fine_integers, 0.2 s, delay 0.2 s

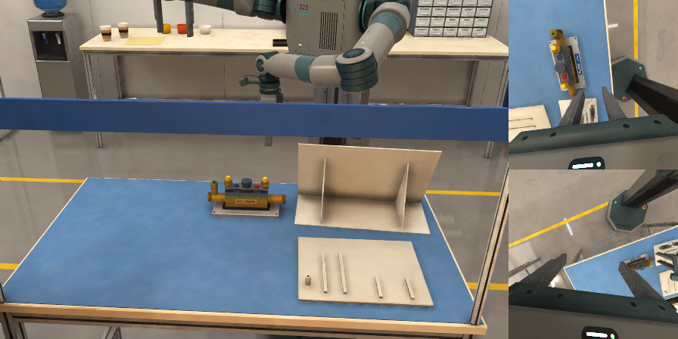R 385 -436 518, 0 0 -100, 0 100 0, 128. L 413 -24 210, 1 0 -100, -87 -49 -1, 42. Base. Camera 1743 804 889, -74 -49 -45, -55 83 0
38467,-43595,51844,-1,-31398,-1,12800,41269,-2405,20976,-27077,15780,-133,4231,0,0,0

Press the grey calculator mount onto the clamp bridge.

38471,-43587,51838,-1,-31407,15,12800,38824,-2302,21956,-27083,15792,5,4231,-21,3,1
